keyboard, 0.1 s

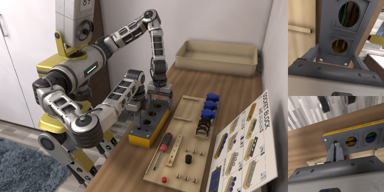R -45 614 815, 1 100 1, 39 -1 92, 5. L 56 662 1009, 0 100 0, -92 0 39, 96. Base. Camera 707, -2 51 86, 100 4 0

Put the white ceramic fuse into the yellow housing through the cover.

R> f3 x4 L> x40
